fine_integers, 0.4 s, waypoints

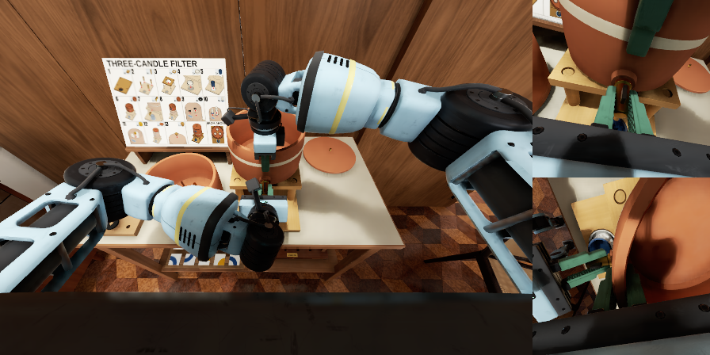R 513 3 202, 0 -1 -100, 100 0 0, 13. L 475 4 138, 90 -2 -43, -2 -100 1, 17. Base. Head 0 51. Camera 176 0 558, 63 0 -78, 0 -100 0
51261,256,20151,22186,22177,-69,1289,47516,421,13814,26372,-146,16643,1704,0,0,0,15,8876

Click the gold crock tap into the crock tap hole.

51215,233,20216,22246,22082,-41,32,47320,449,13832,26401,-229,16697,4273,78,1,0,17,8876
